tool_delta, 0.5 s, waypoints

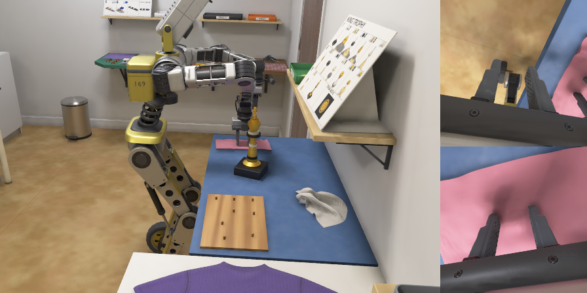R 125 737 1708, 0 100 0, 100 0 2, 40. L 188 630 1907, 0 100 0, 2 0 -100, 33. Base. Camera 751, 1 41 91, 100 -2 0

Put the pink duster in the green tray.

R500500503500500500495 L500500500 B500500500
